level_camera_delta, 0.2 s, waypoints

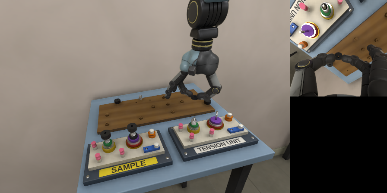R 159 304 502, -3 100 3, -85 -4 53, 15, tips 0 -21 158, 30 94 176, 0 18 161, -30 95 176. Base. Camera 382, -4 50 87, 100 8 0

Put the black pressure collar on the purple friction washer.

R517484453499500500485t500505497i500500500m500492496r500500500
